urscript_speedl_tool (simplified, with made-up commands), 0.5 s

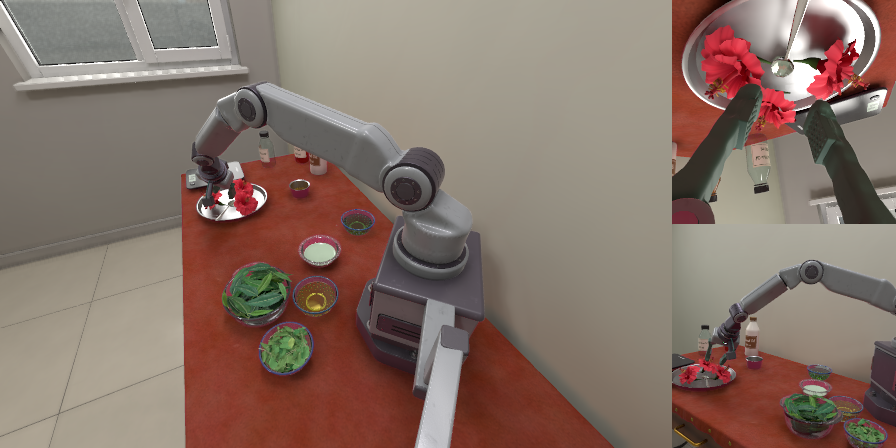R -349 448 727, -17 82 56, -93 -31 18, 35. Camera 1318, 0 62 78, 100 0 0

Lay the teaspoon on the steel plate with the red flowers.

speedl(in_tool([-0.042, -0.005, -0.105, 0.04, 0.02, -0.02]), a=5)
rq_move(159)
